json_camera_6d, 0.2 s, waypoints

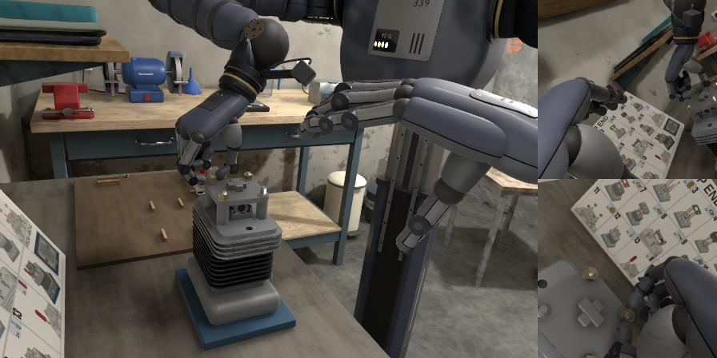R -87 7 600, -7 92 38, -73 21 -65, 8, tips 18 30 106, 18 64 108, 6 44 74, -10 40 66, -21 39 59. L 82 1 343, -57 53 63, 55 81 -18, 96, tips 15 12 123, 21 -106 124, 4 -107 125, -13 -107 121, -28 -103 103. Base. Camera 1286, 7 -93 -36
{"right": {"position": [-0.087, 0.007, 0.600], "rotation": [0.679, 0.322, -0.659, -0.730, 0.206, -0.652], "gripper": 0.008, "thumb": [0.018, 0.030, 0.106], "index": [0.018, 0.064, 0.108], "middle": [0.006, 0.044, 0.074], "ring": [-0.010, 0.040, 0.066], "little": [-0.021, 0.039, 0.059]}, "left": {"position": [0.082, 0.001, 0.343], "rotation": [0.611, -0.246, 0.752, 0.553, 0.812, -0.184], "gripper": 0.096, "thumb": [0.015, 0.012, 0.123], "index": [0.021, -0.106, 0.124], "middle": [0.004, -0.107, 0.125], "ring": [-0.013, -0.107, 0.121], "little": [-0.028, -0.103, 0.103]}, "base": [0.000, 0.000, 0.000]}

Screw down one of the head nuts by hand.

{"right": {"position": [-0.087, 0.007, 0.598], "rotation": [0.980, 0.000, 0.200, 0.185, 0.374, -0.909], "gripper": 0.008, "thumb": [0.018, 0.030, 0.107], "index": [0.017, 0.063, 0.107], "middle": [0.006, 0.044, 0.074], "ring": [-0.010, 0.040, 0.066], "little": [-0.021, 0.040, 0.059]}, "left": {"position": [0.081, 0.001, 0.344], "rotation": [0.611, -0.246, 0.752, 0.554, 0.812, -0.185], "gripper": 0.096, "thumb": [0.016, 0.012, 0.123], "index": [0.021, -0.106, 0.124], "middle": [0.004, -0.106, 0.125], "ring": [-0.013, -0.107, 0.122], "little": [-0.028, -0.104, 0.102]}, "base": [0.000, 0.000, 0.000]}
